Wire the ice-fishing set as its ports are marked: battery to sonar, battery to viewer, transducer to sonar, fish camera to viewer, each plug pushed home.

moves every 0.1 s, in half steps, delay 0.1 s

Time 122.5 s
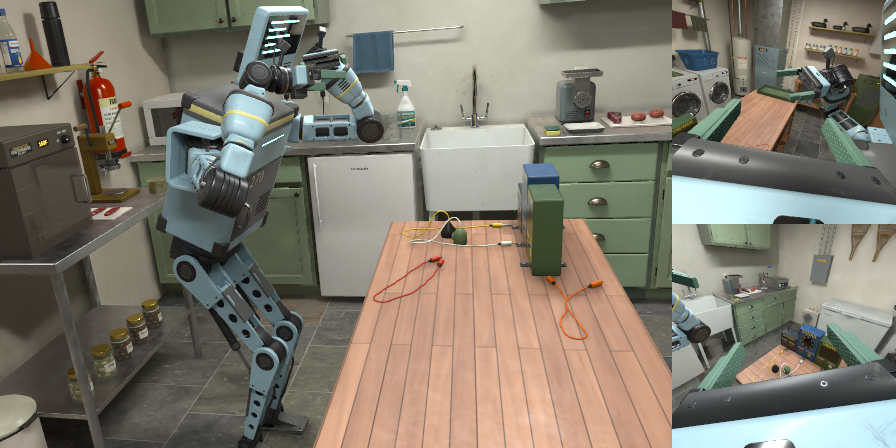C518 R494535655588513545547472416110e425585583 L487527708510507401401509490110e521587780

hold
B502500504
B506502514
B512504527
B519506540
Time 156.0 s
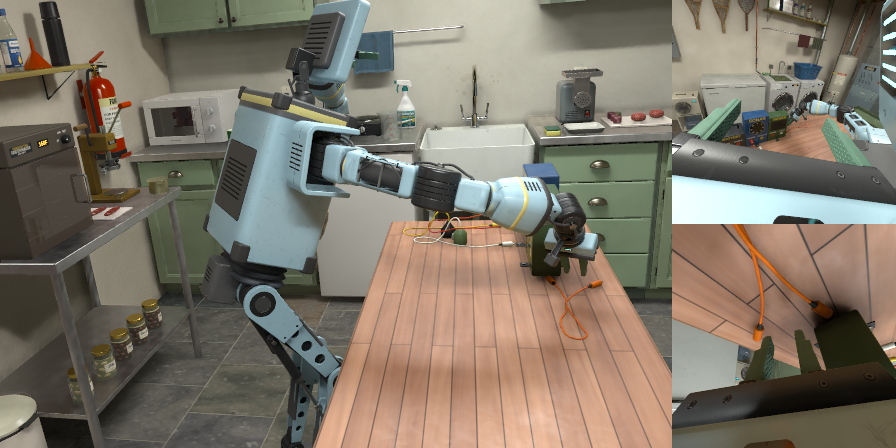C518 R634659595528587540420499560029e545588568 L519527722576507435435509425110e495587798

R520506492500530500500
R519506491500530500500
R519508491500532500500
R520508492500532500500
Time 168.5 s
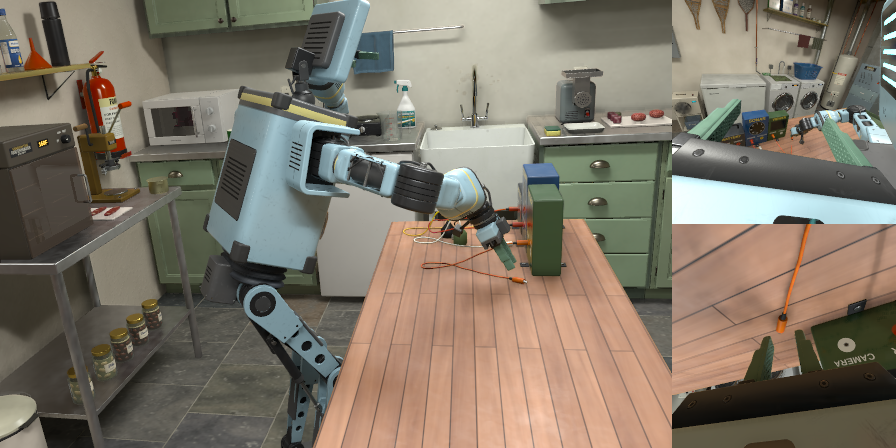C518 R598657609546587480536502593030e533584558 L519527722576507435435509425110e494587798

R504508499500518500500
R504510499500524500500
R504512499500528500500
R504514499500528500500
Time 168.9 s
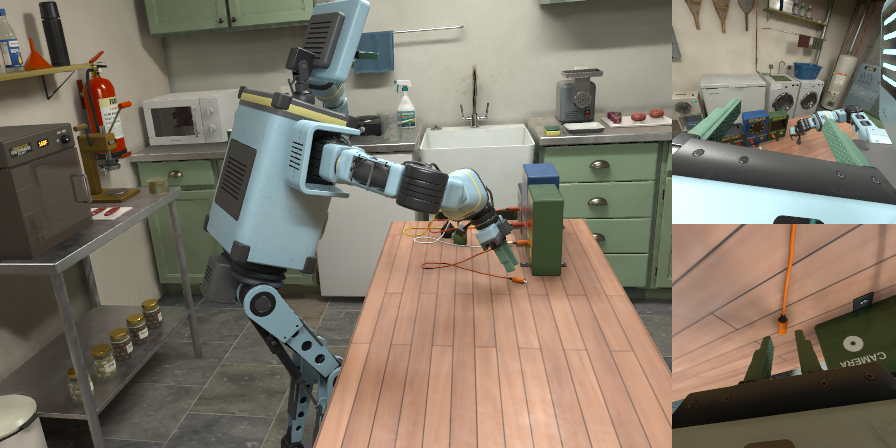C518 R599659608543587474549502587030e536586560 L519527722576507435435509425110e494587798

R504514499500526500500
R504522496500524500500
R507528496500520500500
R506532495500512500500
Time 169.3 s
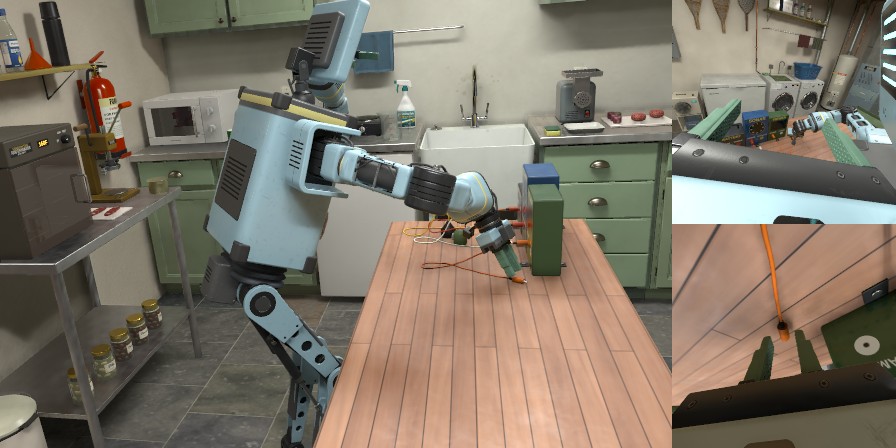C518 R600663608537586466565502576030e541588564 L519527722576507435435509425110e494587798

R504530496
R501518499
hold
hold
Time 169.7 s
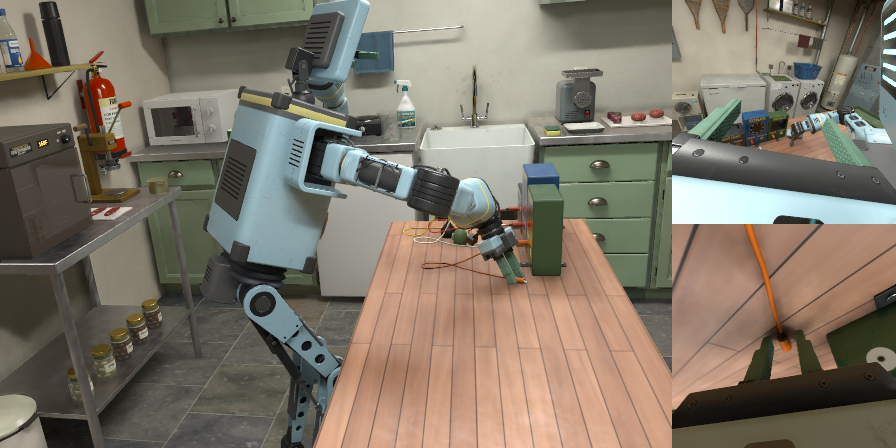C518 R601667607536586465567502574030e543590566 L519527722576507435435509425110e494587798

hold
R500506500500500500470
hold
hold
hold
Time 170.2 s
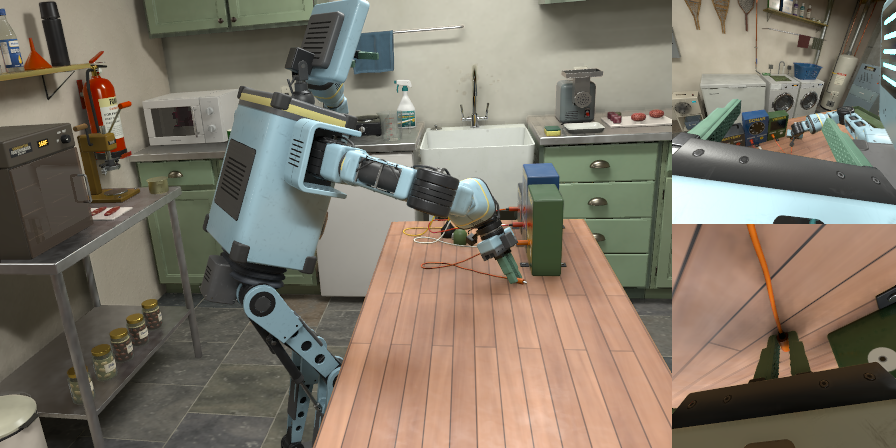C518 R600667607536586464568502574014e543590566 L519527722576507435435509425110e494587798

hold
hold
R500478506
R497446508501496501500
R494416511500494500500
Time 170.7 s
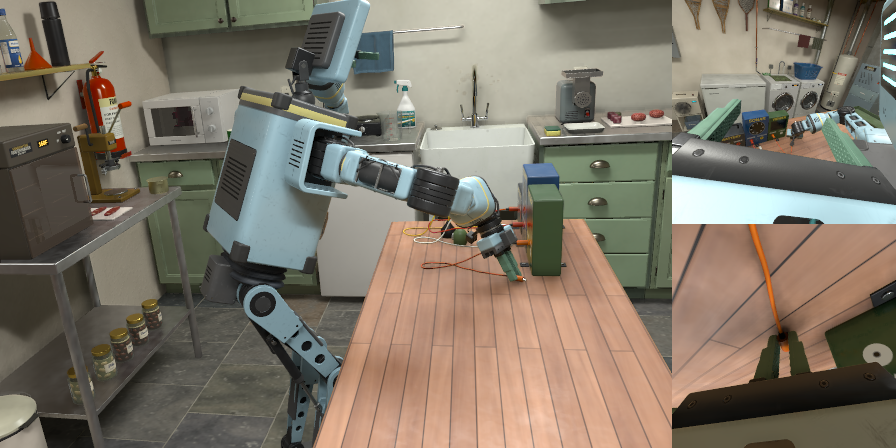C518 R600664608536586465567502574014e543590566 L519527722576508435435509424110e494587798

R492406521500494500500
R496418549500492500500
R504440575500488500500e538490533
R508468595497486500500
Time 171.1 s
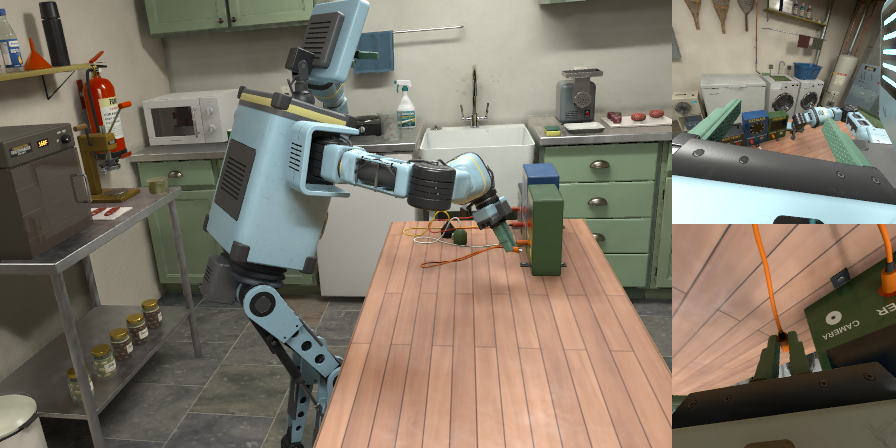C518 R599646615538586468563501578014e542586565 L519527722576507435435509425110e494587798

R512488603497486500500
R512500605500486500500
R512500605501486499500
R513500607501486499500e551506580
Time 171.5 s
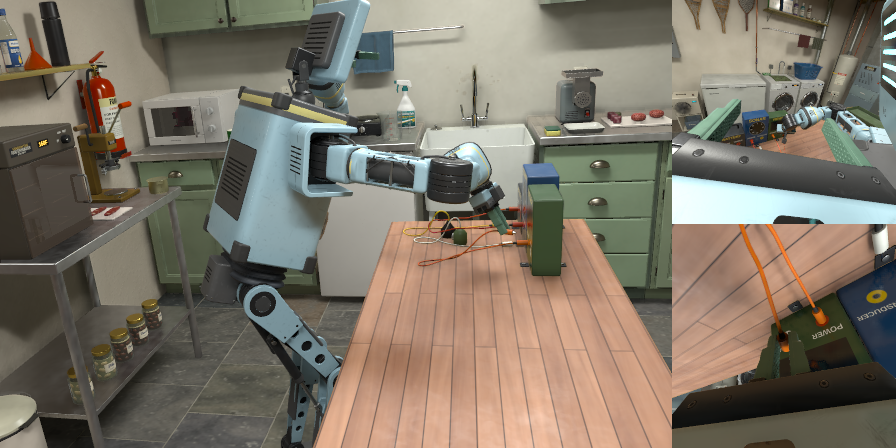C518 R601644638542586471554502584014e554587578 L519527722576508435435509424110e494587798

R513500607500486500500e547502581
R515498605500486500500e541504584
R514500604500486500500e536506587
R512498605500486497500e530504586
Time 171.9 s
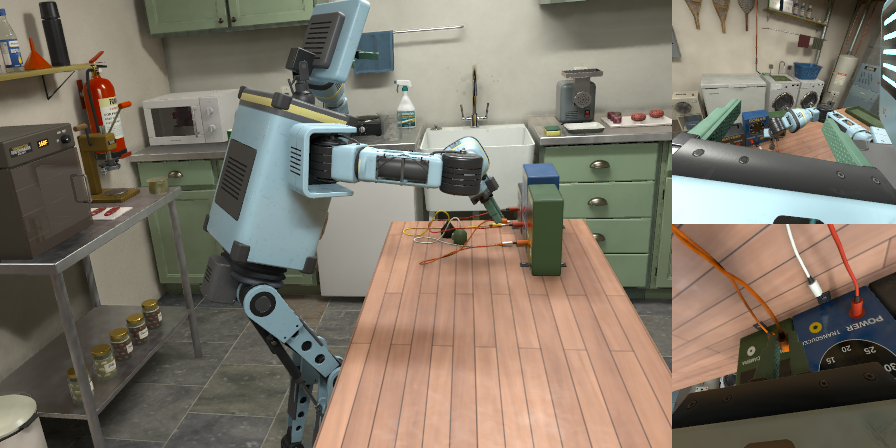C518 R604644661545586475545502589014e564588596 L519527722576508435435509424110e494587798

R512500605500484497500e524504589
R513500607500484500500e518504589
R515500605500486500500e513504591
R515504605501486499500e508504592
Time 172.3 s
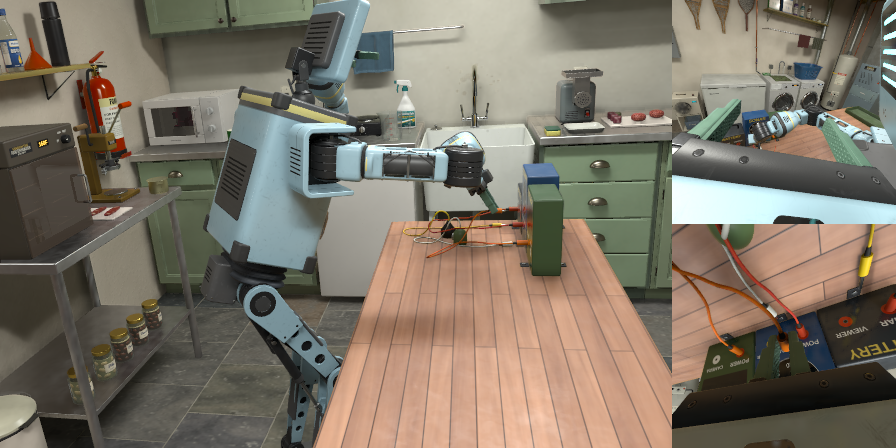C518 R606644681547586479536502593014e569589616 L519527722576507435435509424110e494586798

R518510600501484499500
R532532577500486500500
R543552550501486499500
R543558520501490499500
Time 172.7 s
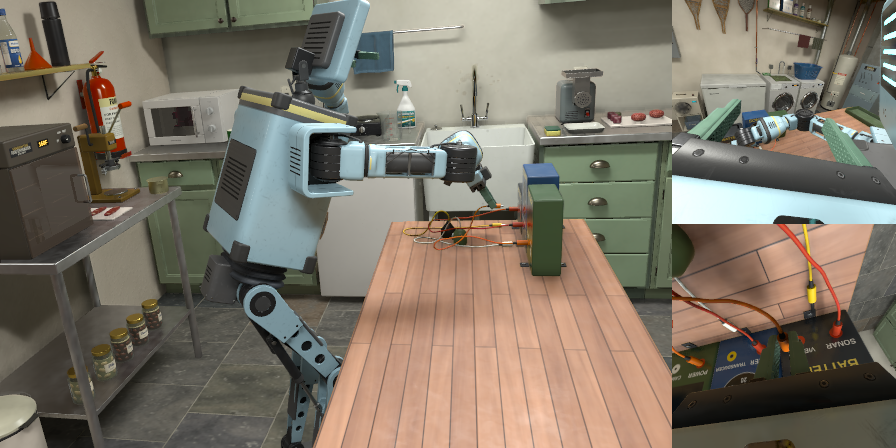C518 R612649703549586485525503597014e570591634 L519527723576507435435509424110e494587798

R534546502501494499500
R519526497
hold
hold
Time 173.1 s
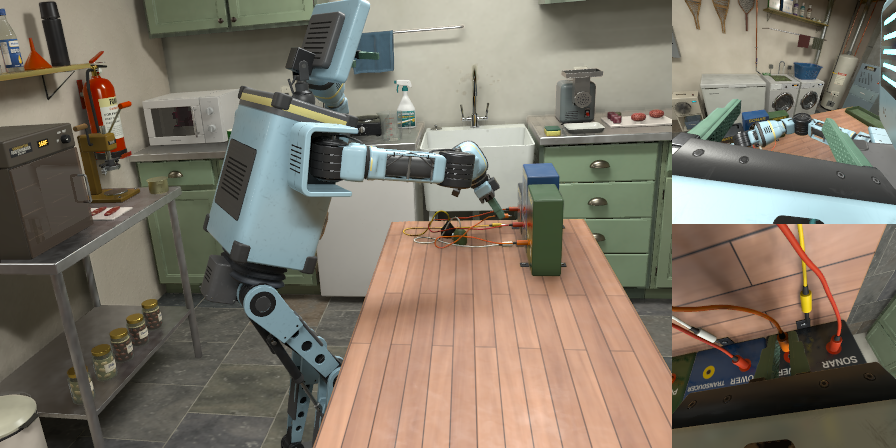C518 R617657704550586488521502598014e568596638 L519527722576508435435509425110e494587798

R500500497
R503500497
R517500495
R531500493
R533500492499500499500e501492504
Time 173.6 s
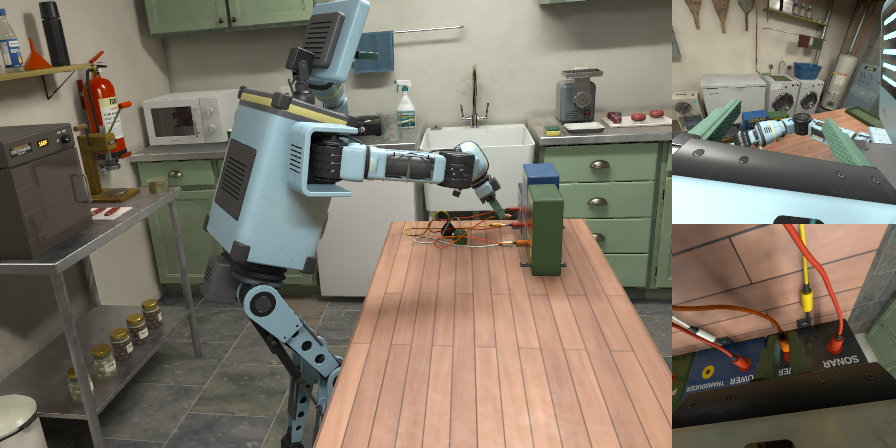C518 R619657703550586487521502598014e568596638 L519527722576507435435509425110e494587798

R526500493
R523498495500500497500
R520498495
R523498493
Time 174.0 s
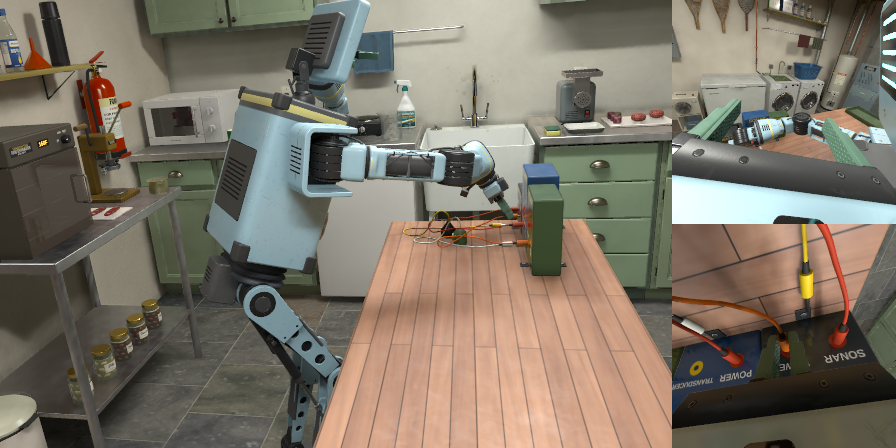C518 R624657702551585487521502598014e569595639 L519527722576507435435509425110e494587798

R527500491
R532500490499500496500
R532500490499500493500
R532500490
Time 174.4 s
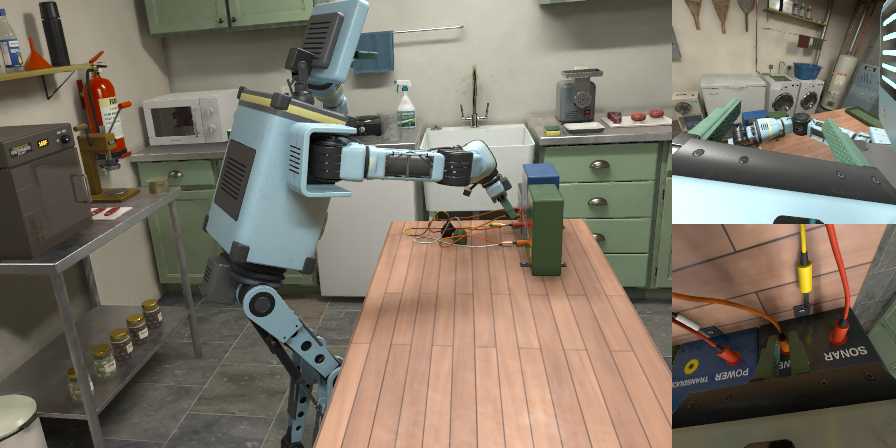C518 R626657702549586487521502598014e568595640 L518527722576507435435509425110e494586798

hold
hold
R519500494
R507500496
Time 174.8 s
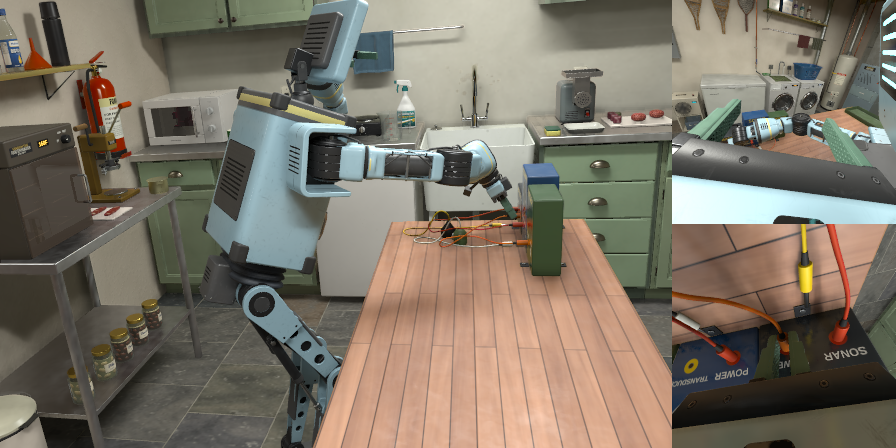C518 R626657702549586487521503598014e568595640 L518527722576507435435509425110e494587798

R501500499
R499500499
R499500499
hold
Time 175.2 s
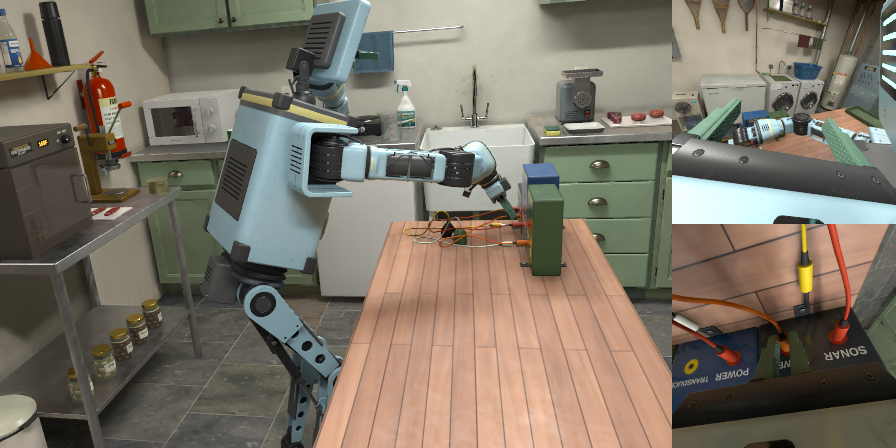C518 R626657702552585487521502598014e569596639 L519527722576507435435509425110e495587798

hold
R499500499500502500516
hold
hold
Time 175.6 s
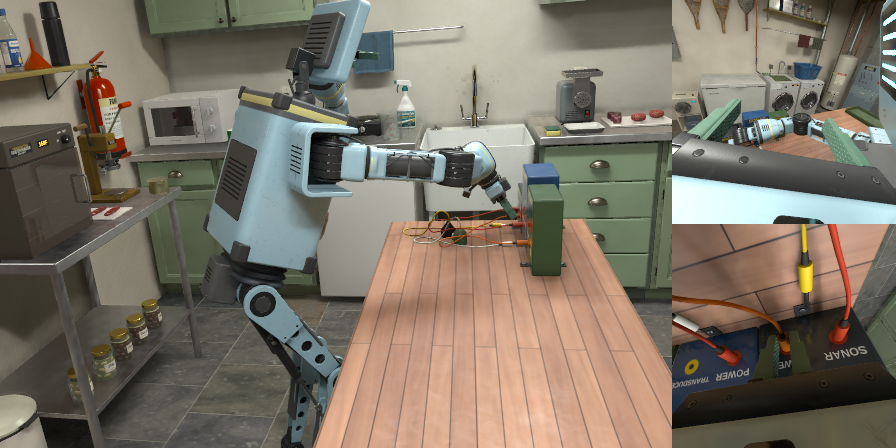C518 R626657702552584487521502598023e569596639 L519527722576507435435509425110e494587798

hold
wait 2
R477484505
R455472513500498503500
R446478536e499486514
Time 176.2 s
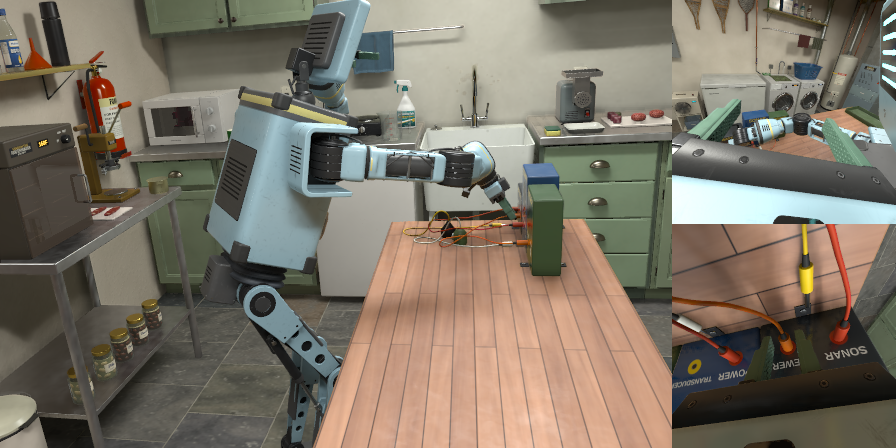C518 R624656702552584487522502598030e569595638 L519527722576508435435509425110e494587798

R448496556501500504500e494494541
R463510558500500506500
R481518544500500506500
R493512525
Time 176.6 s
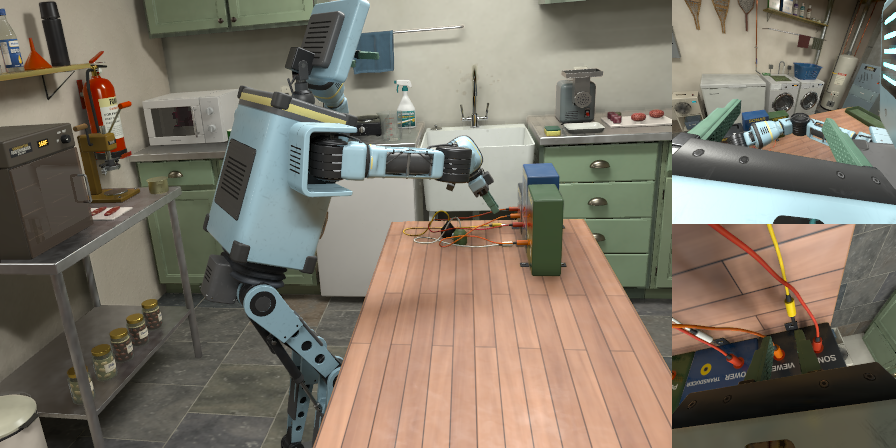C518 R614654712550586488521502598030e568594645 L519527722576507435435509425110e494587798

R498504510
hold
hold
R509520498500500500495
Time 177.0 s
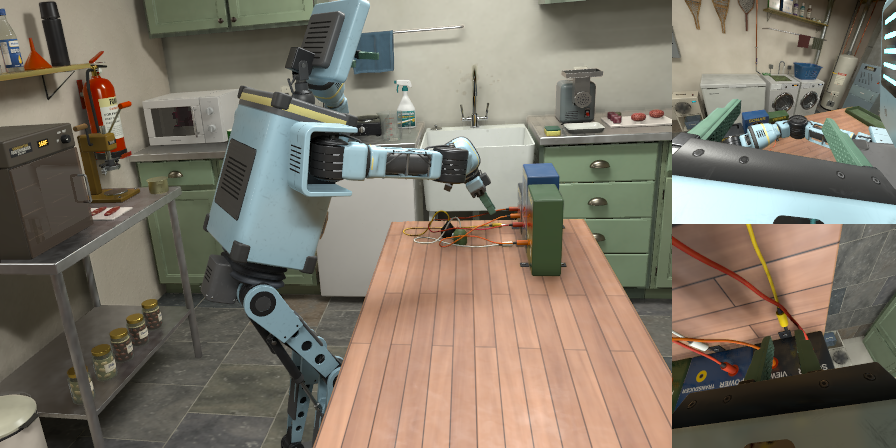C518 R613655715549586488521502598030e566595648 L519527722576507435435509425110e494587798

R517540495500502500493
R514550495
R509548498
R500540500
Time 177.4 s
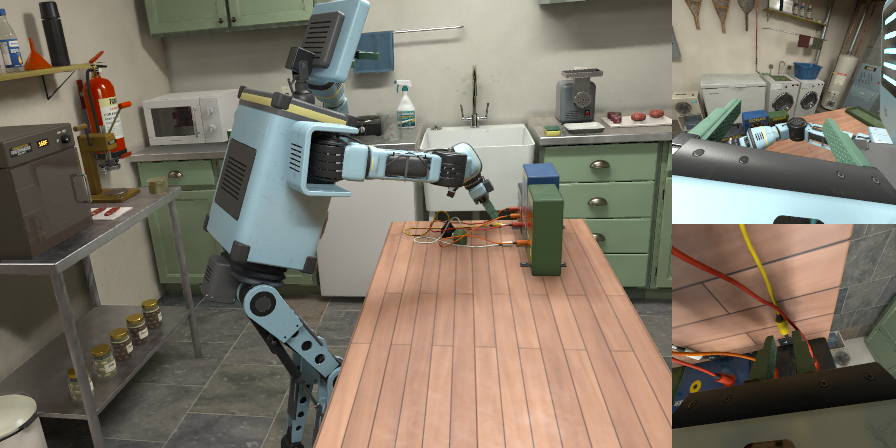C518 R615662714549586487522502598023e565599649 L519527722576508435435509425110e494587798

R496528501
R494516500
R494510500
hold
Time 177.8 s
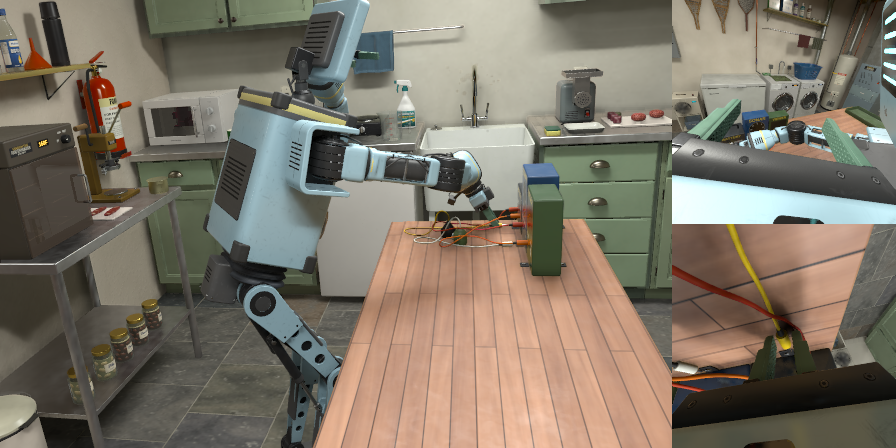C518 R615667715550586488522501598023e564602650 L519527722576507435435509425110e494587798

hold
R494500497500500503496
R493494495e506488495
R495492491e506488492
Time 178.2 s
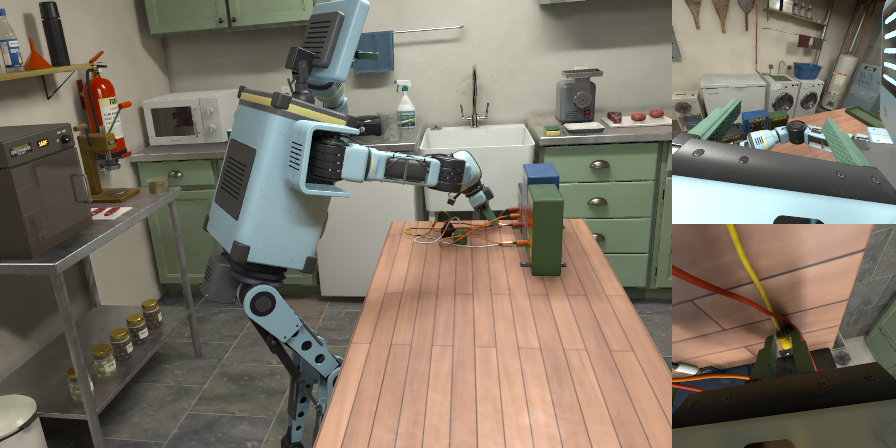C518 R615667714550586488522501597019e565602650 L519527722576507435435509425110e494587798

R496494490
R499498490
R499500496499500501500
hold
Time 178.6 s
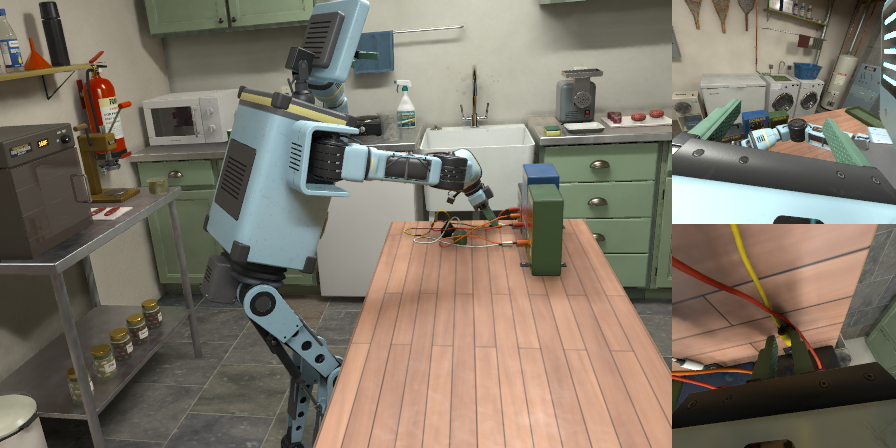C518 R614666713549586488522501598019e566600647 L519527722576507435435509425110e494587798

hold
R499506499
R500512497
R500516497
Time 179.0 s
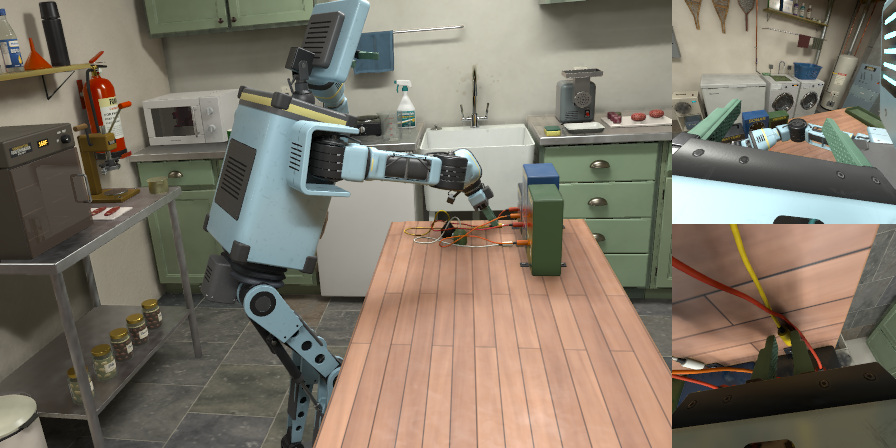C518 R614666713549586488522502597019e565600648 L519527722576507435435509425110e494587798

R499514499
hold
hold
R496510496
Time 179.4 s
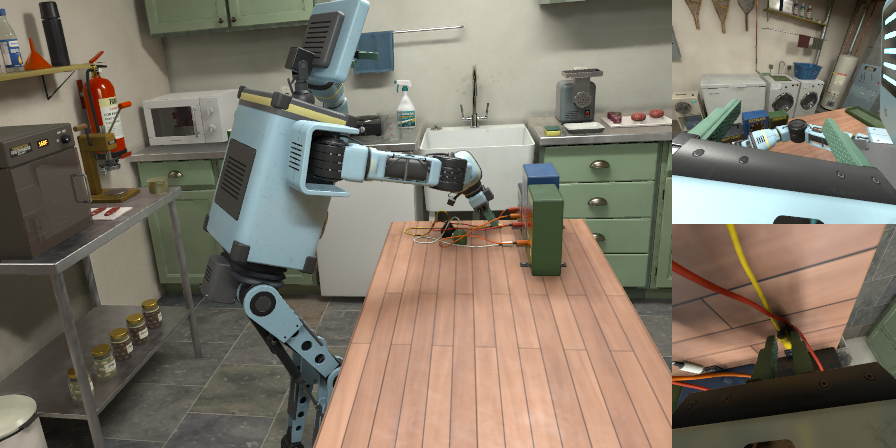C518 R615667712549586488522501597019e565601648 L519527722576507435435509425110e494587798

R495508491
R495508488
R495510488
hold
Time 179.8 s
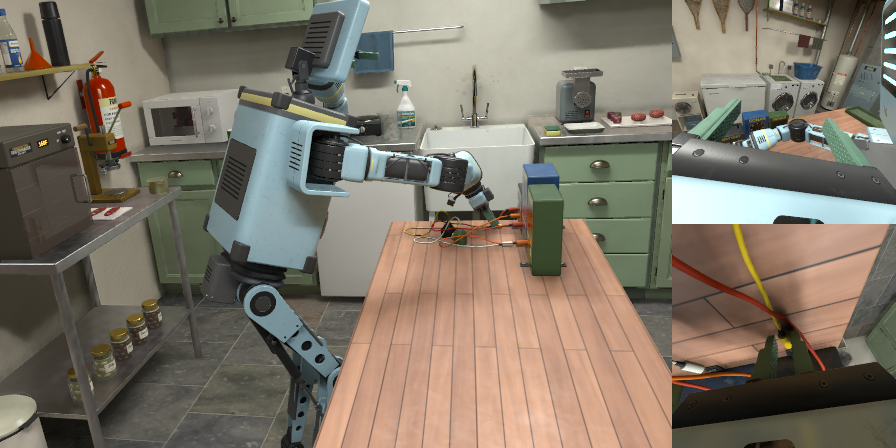C518 R615667712550586488522501597019e566601646 L519527722576507435435509425110e494587798

hold
hold
R496486496
R496462496
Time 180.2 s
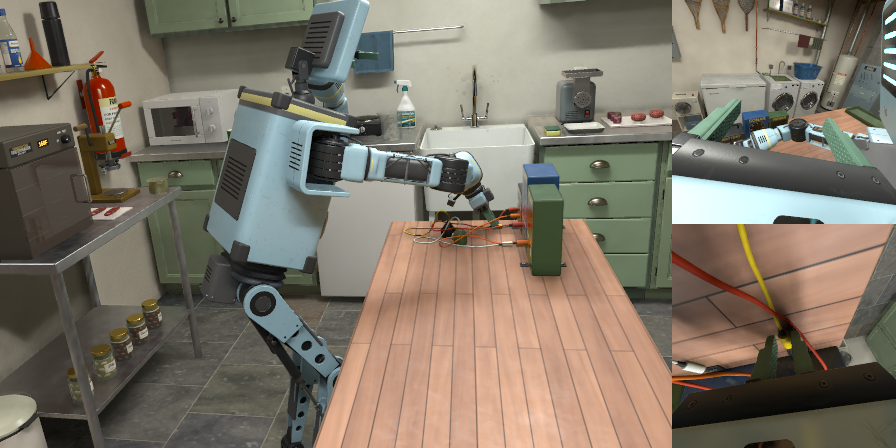C518 R614667711550586488522501597019e566601646 L519527722576507435435509425110e494587798

R500448497
R503452500
R503472500
hold
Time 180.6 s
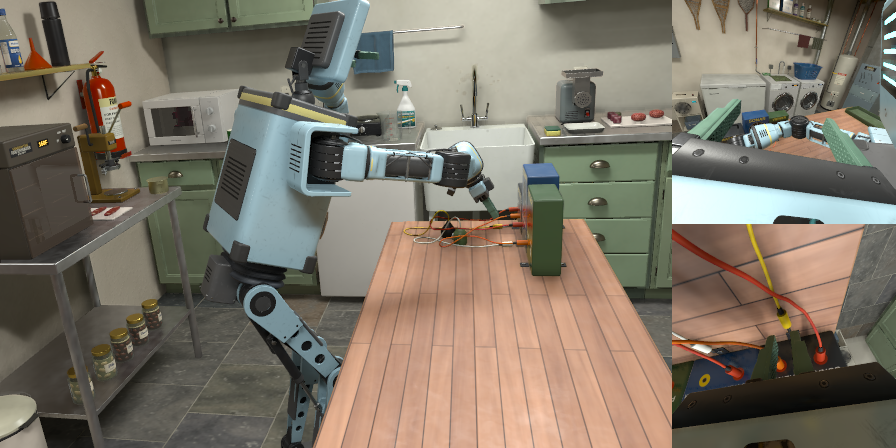C518 R614657711549586488522502597019e567597644 L519527722576507435435509425110e494587798

hold
hold
hold
hold
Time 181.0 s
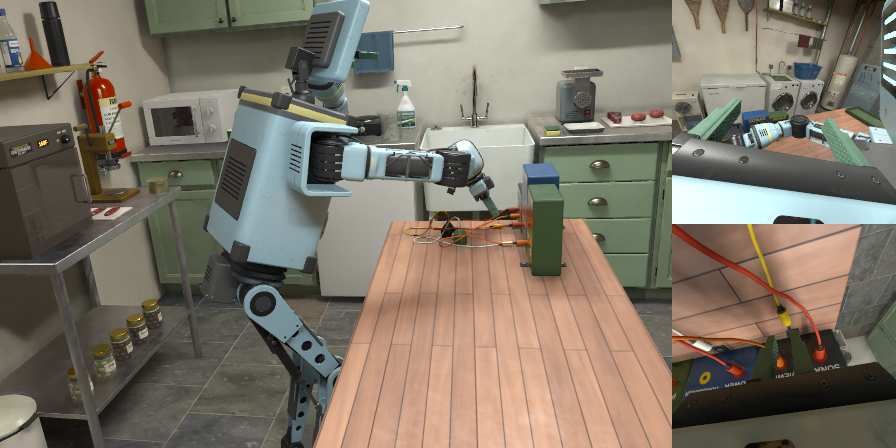C518 R615657710548587487522502597019e567597644 L519527722576507435435509425110e494587798

R503526503500490500503e500506500
R505552506500484500500e497518500
R501556504500488500500e496524501
R496542504
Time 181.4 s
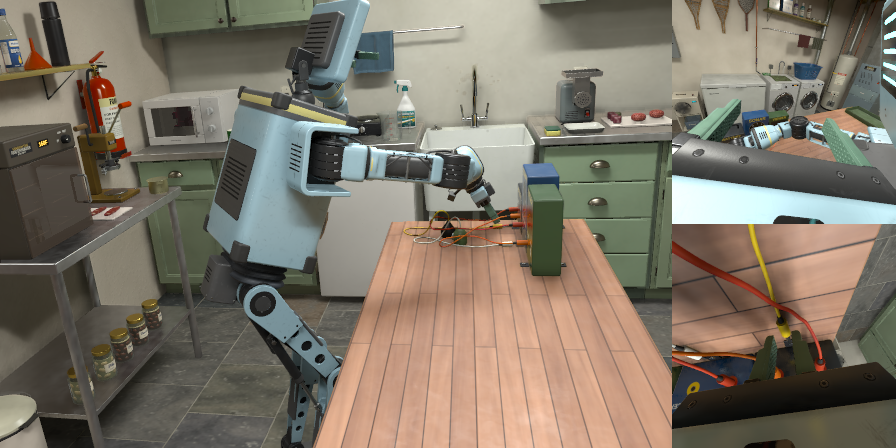C518 R615664711549587491515502599022e567598644 L519527722576507435435509424110e494587798

R494524503
hold
hold
hold
R500504500500500500478
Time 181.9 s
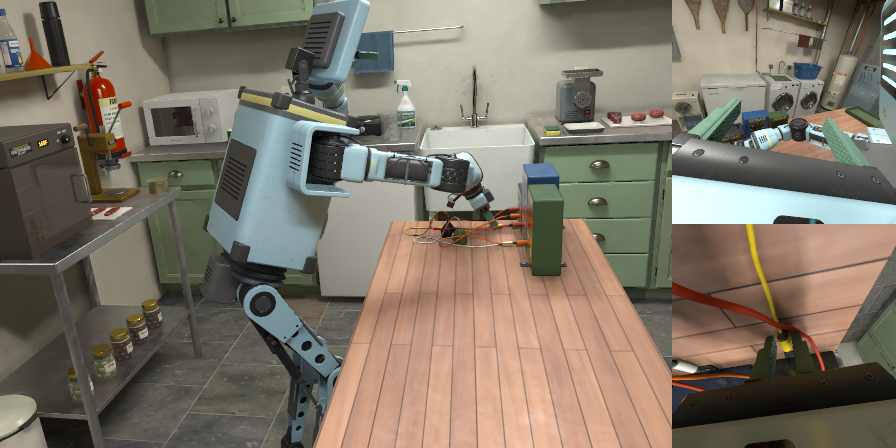C518 R614668712550586491514502599022e566601645 L519527722576507435435509425110e494587798

hold
hold
hold
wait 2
R497476503
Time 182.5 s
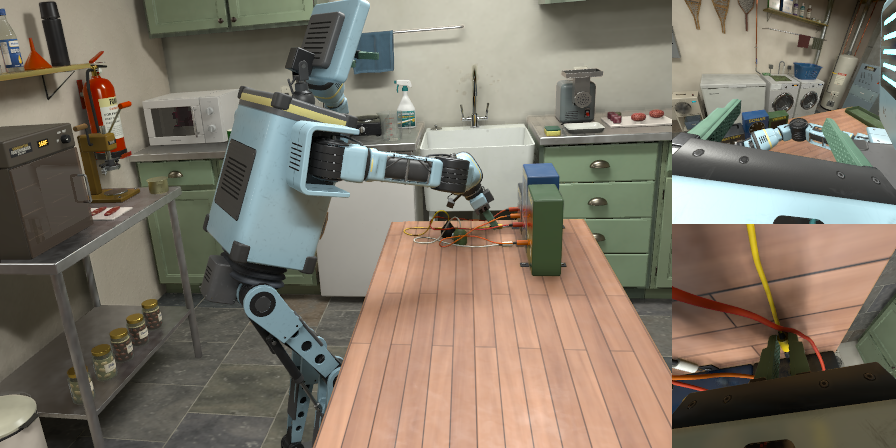C518 R614668711550586491514502599013e566601645 L519527722576507435435509425110e494587798

R493446501
R490414498500502500500
R488404492e512450481
R480410472500502500500e513450461
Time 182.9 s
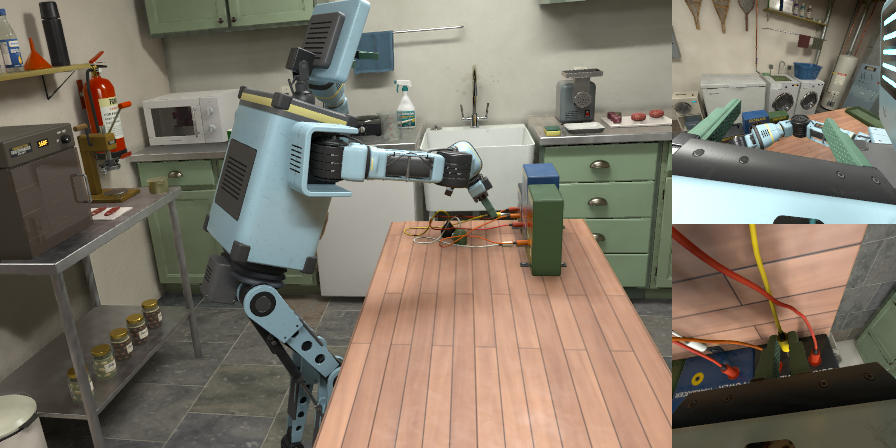C518 R613655711550586491515502599013e568597642 L519527722576507435435509425110e494587798

R474426445500504500500e511460438
R473456419e507476418
R472482404499504501500
R472496398499504501500
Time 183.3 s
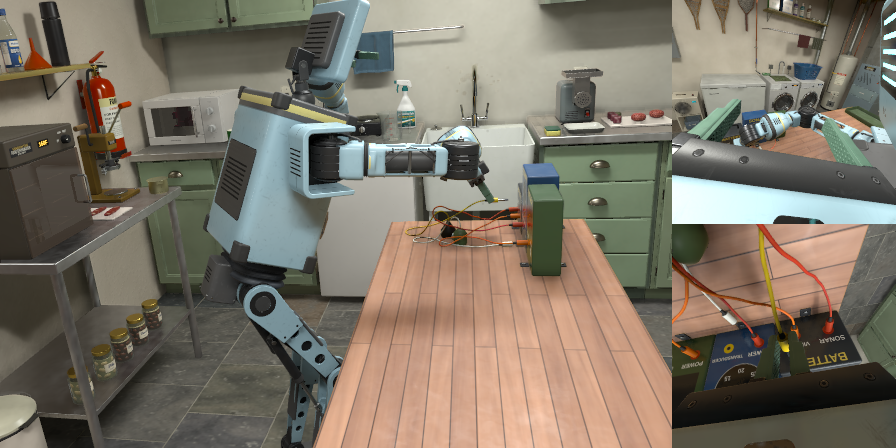C518 R608642701550586491516501599013e570588630 L519527722576507435435509425110e494587798

R472502398500504500500
R475510398500504500500
R482520403500504500500e476502408
R502544422499504501500e479508435
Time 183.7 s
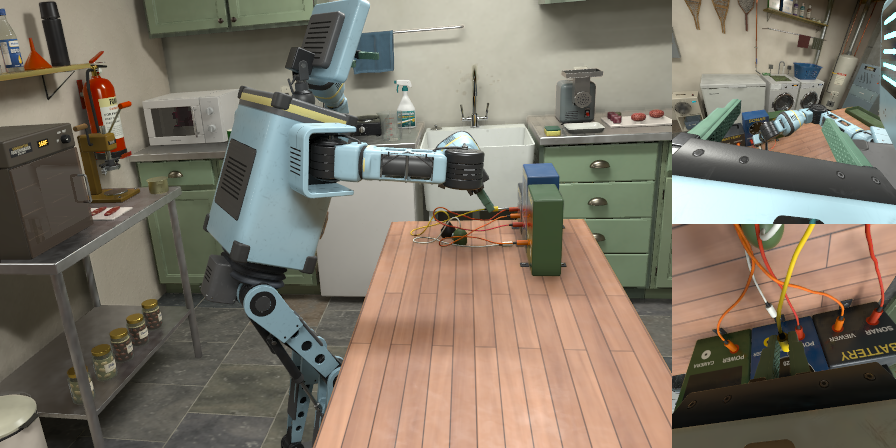C518 R602642676550586489519501598013e568588608 L519527722576507435435509425110e494587798

R524564446497504500500e485520465
R531566472e492524488
R527552489e497518500
R516528496
